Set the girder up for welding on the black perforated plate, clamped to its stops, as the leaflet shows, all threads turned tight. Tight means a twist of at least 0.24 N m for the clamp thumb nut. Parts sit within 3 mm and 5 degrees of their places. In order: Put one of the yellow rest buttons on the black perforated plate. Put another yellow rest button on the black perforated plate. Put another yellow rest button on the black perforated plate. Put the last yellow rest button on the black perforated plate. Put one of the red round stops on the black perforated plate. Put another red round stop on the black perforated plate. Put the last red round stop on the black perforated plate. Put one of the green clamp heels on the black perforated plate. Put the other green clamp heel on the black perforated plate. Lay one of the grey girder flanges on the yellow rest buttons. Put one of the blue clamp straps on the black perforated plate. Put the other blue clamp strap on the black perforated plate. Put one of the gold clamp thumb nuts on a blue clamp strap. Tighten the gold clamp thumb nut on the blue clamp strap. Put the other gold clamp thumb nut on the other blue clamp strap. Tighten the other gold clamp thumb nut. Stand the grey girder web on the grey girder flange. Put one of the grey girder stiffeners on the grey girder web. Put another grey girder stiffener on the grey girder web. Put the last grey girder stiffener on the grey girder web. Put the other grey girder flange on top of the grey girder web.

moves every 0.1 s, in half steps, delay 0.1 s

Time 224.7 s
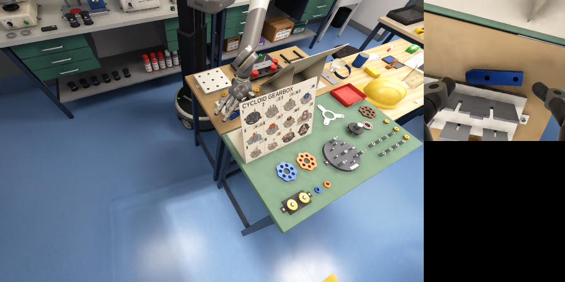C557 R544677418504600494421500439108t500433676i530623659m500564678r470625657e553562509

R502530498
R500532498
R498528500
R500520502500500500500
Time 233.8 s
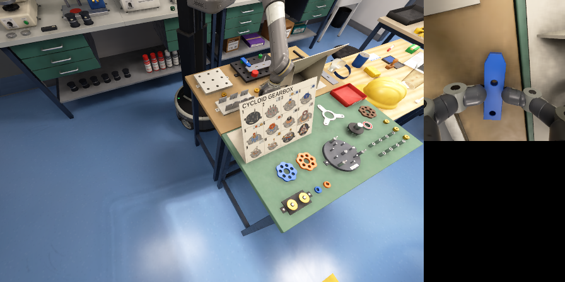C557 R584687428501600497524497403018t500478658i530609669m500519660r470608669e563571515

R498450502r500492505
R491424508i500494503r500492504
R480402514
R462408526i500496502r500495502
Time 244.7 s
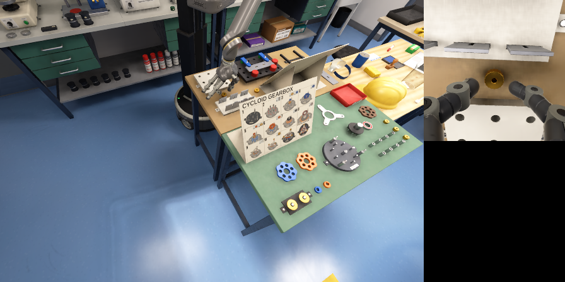C557 R527680457500600500411500455041t500467676i530625657m500531678r470624657e564546522

R500526500
R502516500
R500510500
R500506500
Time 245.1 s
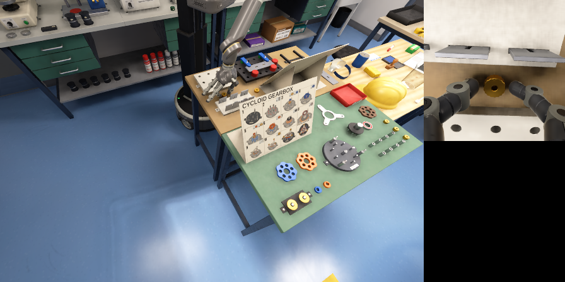C557 R527685457500600500411500455041t500467676i530625657m500531678r470624657e563549521

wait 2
Rt500504500m500496500
Rm500495500
Rt500505500m500495500
Rt500505500m500495500
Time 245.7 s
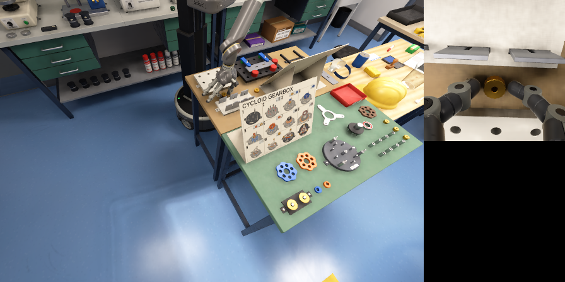C557 R527685457500600500411500455034t500470676i530625657m500527678r470624657e563549520

Rt500504500m500495500
Rt500504500m500495500
Rt500502500m500496499
Rt500507498i500495504m500488496r500497503
Rt500512496i500493506m500480492r500493506
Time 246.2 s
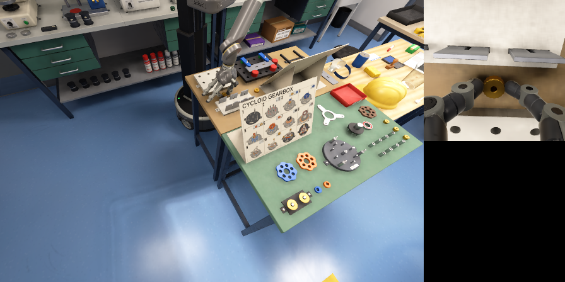C557 R527685457500600499411500455028t500473676i530625657m500524679r470624657e563549521

Rt500514495i500493506m500478491r500493506
R498500500t500515495i500492506m500478492r500492506
R498498500i500492506r500492506
R500494500i500492506r500492506
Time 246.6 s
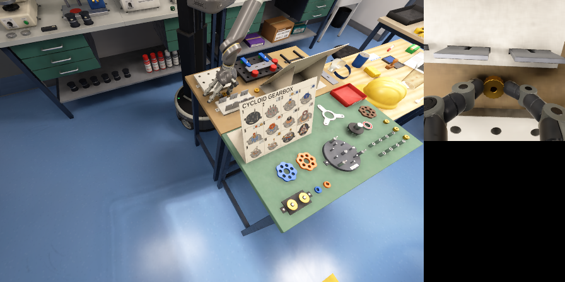C557 R527685457500600500411500455025t500474675i530615665m500522678r470615665e563549520

R500490500i500492505r500492505
R500484502i500492505r500493505
R503464504500496500500i500492505r500495503
R507442507500486500500i500492504r500496502e502458522
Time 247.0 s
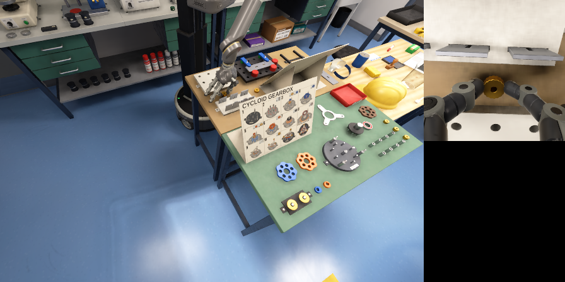C557 R527683457500600500411500455025t500474675i530606670m500522678r470607671e563547521

R518426521500460500500r500499500e501436535
R531422535500434500500i500496502r500498501
R539440545502418500500i500496502r500496502
R542462549502410502500
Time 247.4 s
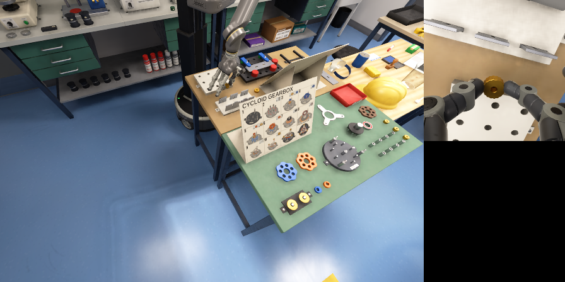C557 R531668461500600499427499431025t500474675i530599675m500522678r470604672e563533528

R544480548502406502500
R544488548502408500500i500498500r500497501
R542494549502408500500
R542498547500408500500r500497501e483468520
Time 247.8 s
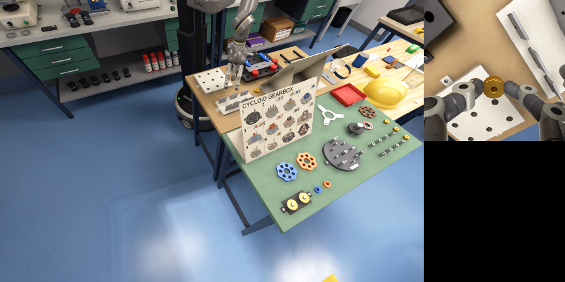C557 R540663472500600499489499401025t500474675i530595676m500522678r470599675e558519536

R544500548500408500500r500497501
R545500550502408502500
R542498549502410502500
R542498549502410500500
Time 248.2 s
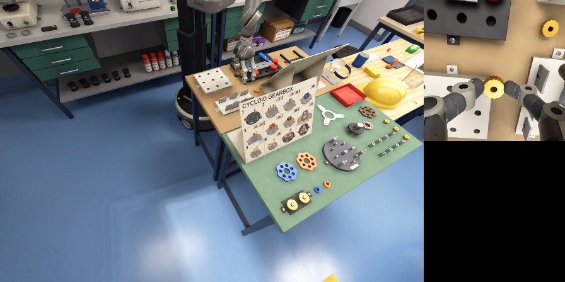C557 R551662484500600500564500423025t500474675i530594676m500522678r470595676e553511540

R544500548502408500500
R542500549500408500500
R542500549500408500500
R544498548500410500500e494488513
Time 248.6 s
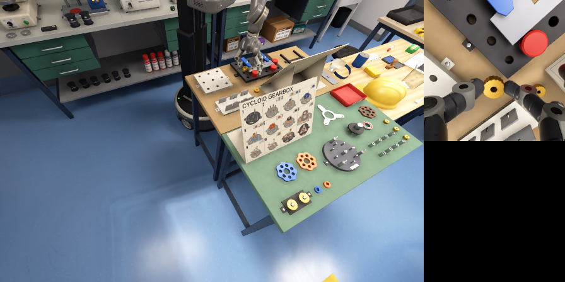C557 R559663494500600500597500475025t500474675i530594676m500522678r470595676e550508542

R542500549502408500500e498490513
R544500548502408500500
R544498546500410500500
R542498549500410498500
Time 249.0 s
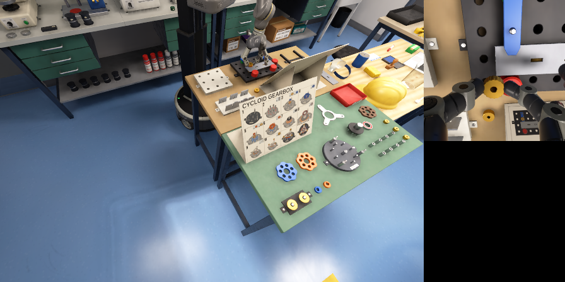C557 R570662505500600500585500552025t500474675i530594676m500522678r470595676e549505545

R543500551500408498500
R542500549500408500500
R544500548500410500500
R544498548502410500500
